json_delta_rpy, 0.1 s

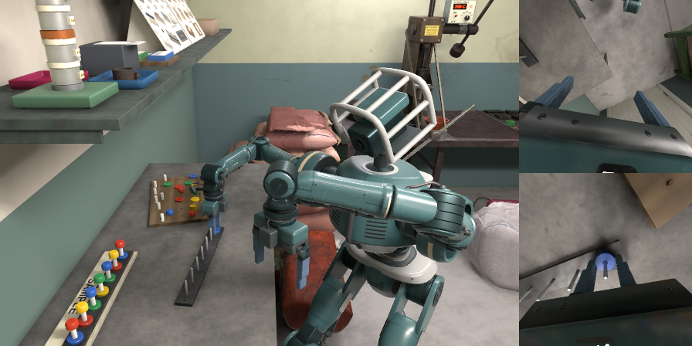R 279 -459 25, 0 -1 -100, -87 -48 1, 34. L 492 43 232, 0 0 -100, 0 100 0, 110. Base. Camera 1004 509 752, -64 -66 -40, -72 70 0

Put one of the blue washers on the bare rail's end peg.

{"right": {"position": {"x": 0.0, "y": 0.0, "z": 4.4}, "grip": 0.41}}
